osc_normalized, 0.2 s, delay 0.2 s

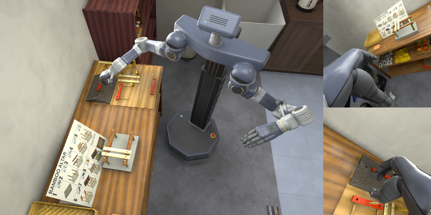R 408 -521 205, 0 1 -100, 39 -92 -1, 26, tips 15 27 124, 24 67 125, 6 68 125, -10 40 66, -22 39 60. L 313 408 395, 19 -15 -97, -77 60 -24, 96, tips 15 12 123, 21 -106 124, 4 -106 125, -13 -107 122, -28 -104 102. Base. Camera 923 311 1374, -42 -32 -85, -60 80 0

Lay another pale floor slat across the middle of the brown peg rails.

[-0.148, -0.160, -0.049, 0.002, -0.002, -0.217, 0.46, 0.000, 0.000, 0.000, 0.000, 0.000, 0.000, 0.000, 0.000, 0.000, 0.000, 0.000, 0.000, 0.000, 0.000, 0.000, 0.000, -0.002, 0.001, 0.000, 0.000, 0.000, -1.00, 0.000, 0.000, 0.000, 0.000, 0.000, 0.000, 0.000, 0.000, 0.000, 0.000, 0.000, 0.000, 0.000, 0.000, 0.000, 0.000, 0.000, 0.000]
